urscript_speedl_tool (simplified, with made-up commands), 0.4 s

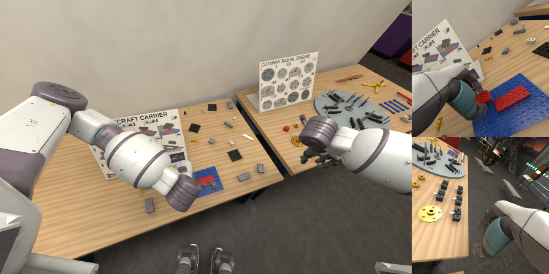R 470 588 285, 0 100 0, 99 0 -12, 43, tips 21 26 153, 30 89 154, 6 90 154. L -84 670 240, -1 100 2, 31 3 -95, 26, tips 22 -35 153, 30 -81 154, 6 -81 154. Base. Camera 734, 0 81 58, 100 0 0

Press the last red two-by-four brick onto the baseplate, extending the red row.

right: speedl(in_tool([0.000, 0.000, 0.000, 0.00, 0.00, 0.00]), a=5)
right: rq_move(163)
right: set_thumb([0.000, 0.000, 0.000])
right: set_index([0.000, 0.000, 0.000])
right: set_middle([0.000, 0.000, 0.000])
left: speedl(in_tool([-0.017, 0.036, 0.055, 0.00, 0.00, -0.01]), a=5)
left: rq_move(232)
left: set_thumb([0.000, 0.000, 0.000])
left: set_index([0.000, 0.000, 0.000])
left: set_middle([0.000, 0.000, 0.000])
set_base([0.000, 0.000, 0.000])
